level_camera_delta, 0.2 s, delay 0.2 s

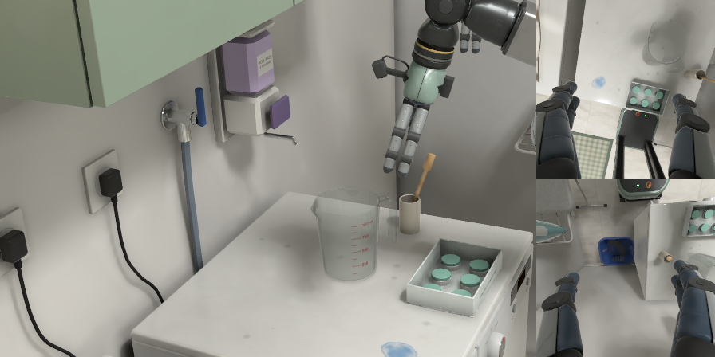R 388 511 1738, 0 100 0, -48 0 -88, 126, tips 0 -75 146, 12 74 147, -12 74 147. L 178 561 1311, -25 97 8, 32 1 95, 126, tips 0 75 145, 12 -74 147, -12 -74 147. Camera 871, -3 42 91, 100 7 0

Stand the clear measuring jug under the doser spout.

R500500500 L511554570508478533500
